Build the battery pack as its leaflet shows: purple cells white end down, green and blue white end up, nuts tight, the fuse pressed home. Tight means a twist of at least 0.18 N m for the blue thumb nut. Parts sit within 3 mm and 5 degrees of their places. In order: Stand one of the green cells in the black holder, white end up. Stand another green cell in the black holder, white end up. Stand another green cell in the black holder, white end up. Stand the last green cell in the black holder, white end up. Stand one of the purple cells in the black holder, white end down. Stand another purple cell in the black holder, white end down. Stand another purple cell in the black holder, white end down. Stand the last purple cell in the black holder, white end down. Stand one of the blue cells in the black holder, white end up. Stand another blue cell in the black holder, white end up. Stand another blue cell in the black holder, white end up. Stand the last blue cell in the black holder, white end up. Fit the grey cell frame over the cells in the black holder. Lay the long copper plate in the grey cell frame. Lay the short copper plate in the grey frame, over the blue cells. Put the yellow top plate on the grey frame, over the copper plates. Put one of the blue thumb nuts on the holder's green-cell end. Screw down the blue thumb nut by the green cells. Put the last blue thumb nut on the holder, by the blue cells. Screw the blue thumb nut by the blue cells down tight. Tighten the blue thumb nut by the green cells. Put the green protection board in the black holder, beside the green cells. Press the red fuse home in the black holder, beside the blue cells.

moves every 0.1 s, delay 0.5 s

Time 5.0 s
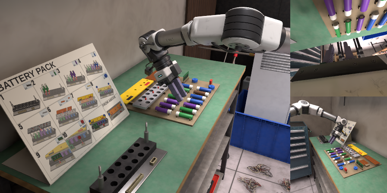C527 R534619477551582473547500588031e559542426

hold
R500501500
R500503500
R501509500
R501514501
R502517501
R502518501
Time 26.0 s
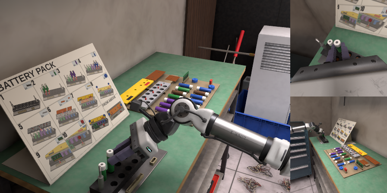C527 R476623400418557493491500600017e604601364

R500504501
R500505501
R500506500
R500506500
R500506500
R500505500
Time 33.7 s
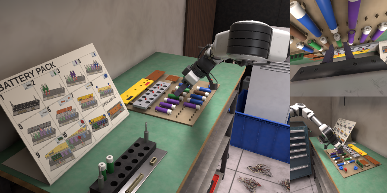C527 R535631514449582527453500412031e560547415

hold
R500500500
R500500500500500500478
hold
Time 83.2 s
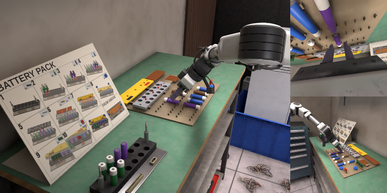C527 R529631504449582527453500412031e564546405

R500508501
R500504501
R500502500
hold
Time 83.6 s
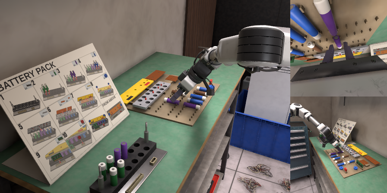C527 R530633504449582527453500412031e563548405

R500500500500500501478
hold
R500500500
hold
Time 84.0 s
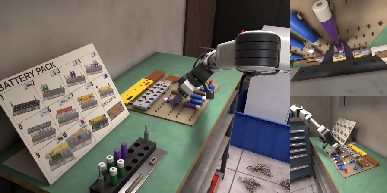C527 R530636504449582527453500412031e562550406

hold
hold
hold
hold
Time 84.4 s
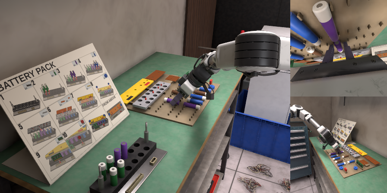C527 R530637504449581527453500412031e562551406

R500498500
R500496500
R500490500
R500483500
R500475500
R500469499
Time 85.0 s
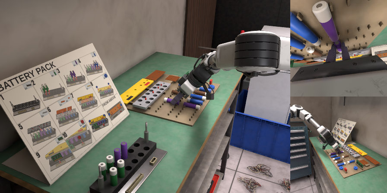C527 R530637504449581527453500412017e562551406

R498469496501497499500e508490490
R494472490502493499500e507502483
R487478479505486499500e509505477
R481482468508479499500e512503475
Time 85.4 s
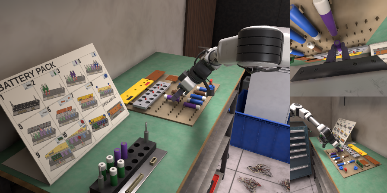C527 R530631504448581527453500412017e563548405

R475485457512472499500
R471486451515467499500
R470487447517464500500
R471487448519463501500
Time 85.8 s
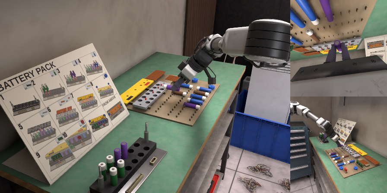C527 R528619501448581525459502409017e566543402

R474488449521463503500
R475488450523464504500e519516474
R477489451525464504500e520517474
R478489452526465505500
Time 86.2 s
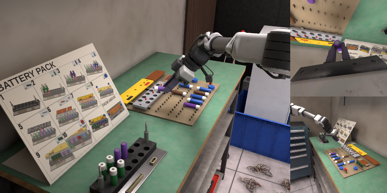C527 R517613484441579516499520402017e572546390

R480491453528465506500
R482492454530465506500
R484493455532465506500
R485494456533466507500
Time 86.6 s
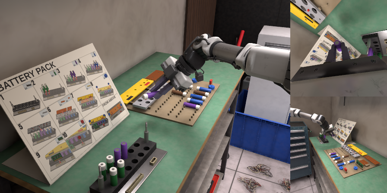C527 R506608463432573506545548425017e580552378

R486496456535466507500
R488498457537466508500
R489499458539466508500
R491501458540466507500
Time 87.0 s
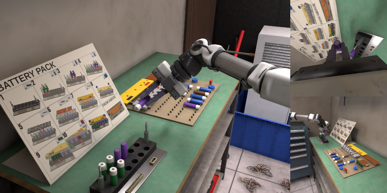C527 R498604444426567499566572480017e588563368

R492503458541467507500
R493505460541468507500
R494507465537471506500
R496511472531477505500
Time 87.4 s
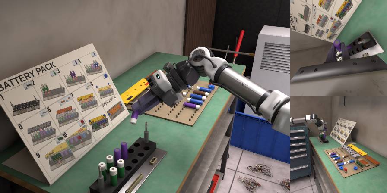C527 R492603426422562495552570549017e596581363

R498517481522484504500
R499522489513490502500
R500527495506495501500
R500530499
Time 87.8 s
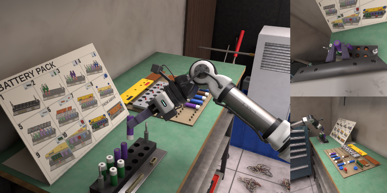C527 R488604410419559493512529595017e603601365

R500528500
R500521500
R500512500
R500505501
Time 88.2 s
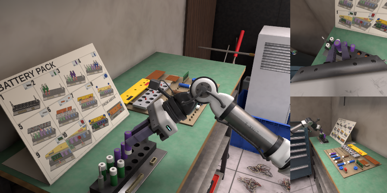C527 R487611403419558492491501600017e608614369

R500502500
hold
hold
hold
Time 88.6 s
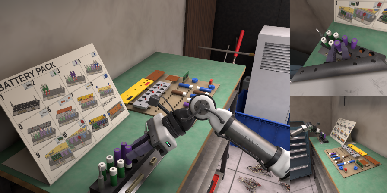C527 R487621403419557492490500600017e611621372

hold
R500500501
R500501502
R500502502
R500504501
R500505501
R500506500
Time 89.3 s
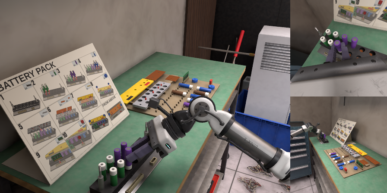C527 R487622403419557492490500600017e612622373

R500506500
R500506500
R500506500
R500506499
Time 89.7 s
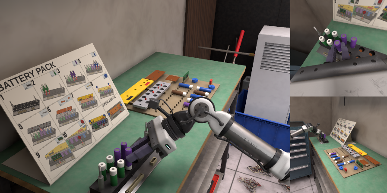C527 R487623403419557492491500600017e612622373

R500505499
R500504500
hold
hold
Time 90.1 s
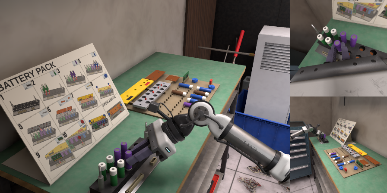C527 R487626403419557492491500600017e613624374

R500500500500500500500
hold
hold
hold
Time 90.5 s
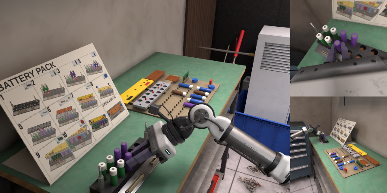C527 R487627403418557492491500600017e613625374

R500500500500500500510
R500500500500500500507
hold
hold
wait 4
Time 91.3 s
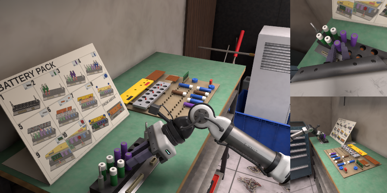C527 R487627403418557492491500600018e614625374

hold
R500501500500500499500
R501500500
R503493500500500499500
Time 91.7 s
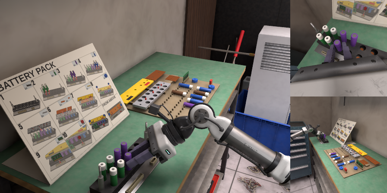C527 R487627403418557492491500600024e614625374

R505485501
R507476501
R510472502
R512474506499500497500
R515480511497501494500
R519490521495503489500
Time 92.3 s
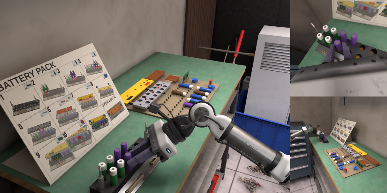C527 R488625403419558492490500600024e613624374

R524499530493504484500
R529505540491505478500
R532507547490505474507e459459501
R532508551491506473500e454445503
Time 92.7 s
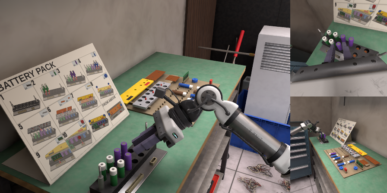C527 R493615405420560492491502600024e612620371

R531508552492506472500e452435508
R530509554493506471500e451435518
R530508556494506471500e452437528
R529507557495506472500e455439537
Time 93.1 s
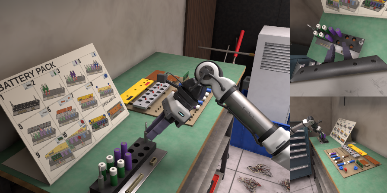C527 R503615418436576488499514599024e603611370

R528506558496506472500
R528506559497506471500
R528507561498506471500
R528506561499506472500
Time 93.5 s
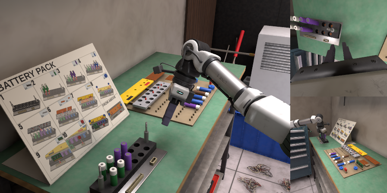C527 R516618439468593482515524596025e584587373

R528505561500505473500
R527505557500505474500
R525506551500504477500
R519510539501503482500
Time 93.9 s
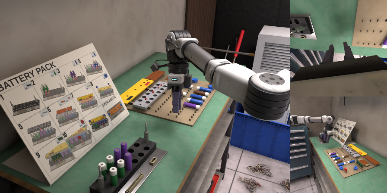C527 R528621462505597476532521592031e567572392

R513513527501502488500
R507516515501501494500
R503516507
R500511501
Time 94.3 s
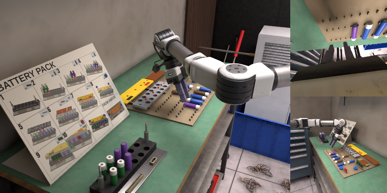C527 R540623486539588473544508589031e557576417

R500505500500500500500
R500502500
hold
hold
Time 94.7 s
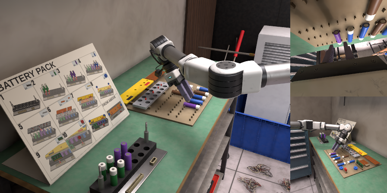C527 R545628496551581472547500588031e555579431

hold
hold
hold
hold
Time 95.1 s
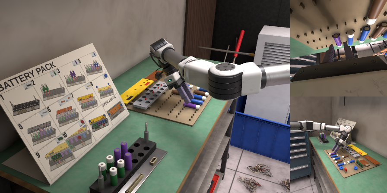C527 R545631496551581472547500588031e555580431

R500501499
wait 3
R500502500e500497499
R500504500e500495499
R500509499e499491500
R500512500e499490501
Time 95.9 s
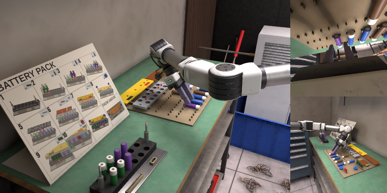C527 R545631496551581472547500588031e555580431

R500511500e499490501
R499507500e499492502
hold
hold
hold
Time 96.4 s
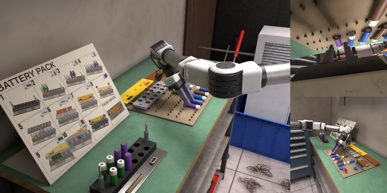C527 R545633495551581472547500588031e555578431

R500500500500500500478
hold
hold
hold
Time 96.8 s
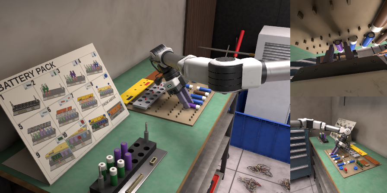C527 R545636495551581472547500588031e554575431

hold
hold
hold
hold
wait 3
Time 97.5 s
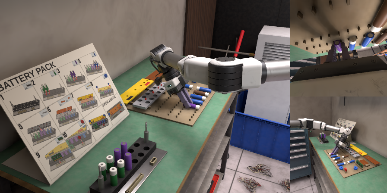C527 R545636496551581472547500588017e554575431

R500500500
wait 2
R500499501
R500497501e500492500
R500492500e500486499
R500487500e500482499
R500481500
R499478499500500500500e501474499
R496477495501500502500e502464497
R492480488501500505500e503464493
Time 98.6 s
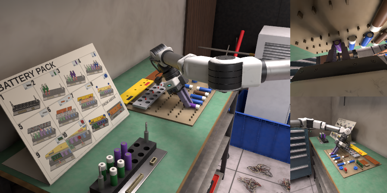C527 R545635496551581472547500588017e554574432

R483484476501500509500e506471480
R475488465501500513500
R469491454502500517500
R467491447502499521500
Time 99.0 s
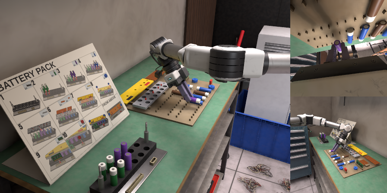C527 R544628495551581472547500588017e554566432

R467491444502498523500e522482445
R470491445502498524500
R473492447503497524500
R475491448503496524500
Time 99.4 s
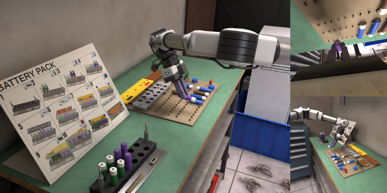C527 R537622484538589474547506588017e557553424

R477490450504495524500e536489453
R478490452504494524500e536505451
R478489454505493525500e538510453
R478488455506492526500e539509459
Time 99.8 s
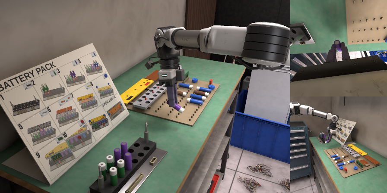C527 R523618462508597478541517590017e565545402

R477486456507492526500
R476485458508491527500
R474485459509490527500
R473485462511490527500
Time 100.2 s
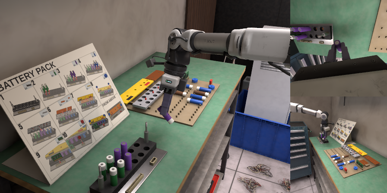C527 R514615442476596484527522594017e579541382

R474488467510492524500
R477494473509493520500
R483506483506495514500
R490517490504497509500
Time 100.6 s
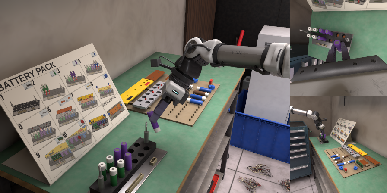C527 R504609424444582489507518598017e595545367

R495527496502499504500
R498532498
R500529499
R501523500e500513500
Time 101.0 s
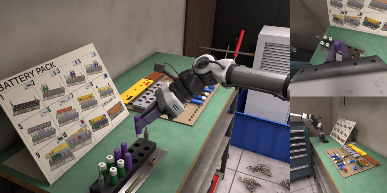C527 R493605412422562492492503600017e606557358

R501514500e500506500
R500506500e500502500
R500502500e500501500
R500501500
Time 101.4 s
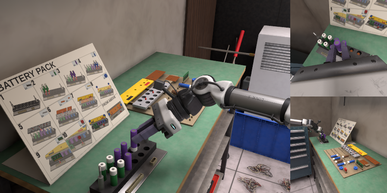C527 R491616411419558492491500600017e607569356

hold
hold
hold
R500501500
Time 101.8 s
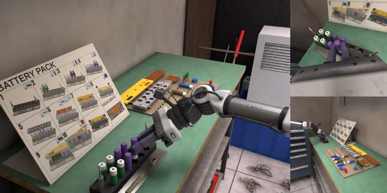C527 R492621411419558492491500600017e607573356

R500502500
R501503499
R501504499
R501505499
R501506500
R501506500
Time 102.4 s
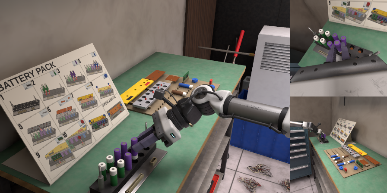C527 R492621411419558492491500600017e607573356

R500505500
R500506500
R500506500
R500506500
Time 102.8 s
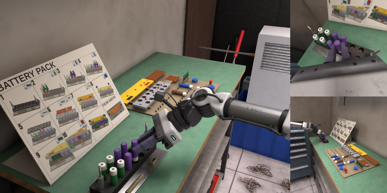C527 R492623410419558492491500600017e607574356

R500506500
R500505500
R500504500
hold
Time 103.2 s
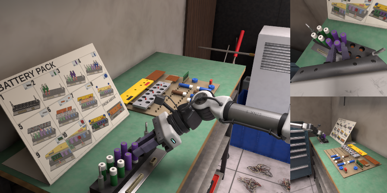C527 R492625410419558492491500600017e607576356

hold
R500502500500500500510
R500502500500500500507e499496500
Re499497500
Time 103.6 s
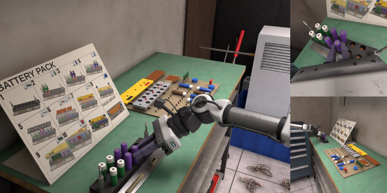C527 R492628410419558492491500600017e607578357

hold
R500500500
hold
hold
hold
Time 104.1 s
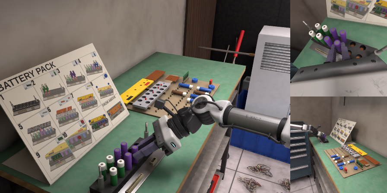C527 R492628410419558492491500600017e607578357

R500498500
R501495500
R503488501
R506481501
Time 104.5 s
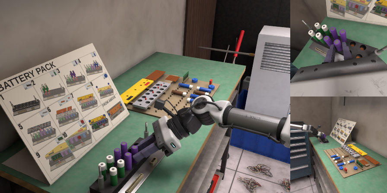C527 R492628410419558492491500600024e607578357

R508472501
R509466502e505474497
R511469507499500497500
R513476513498501494500
R517487524496502489500
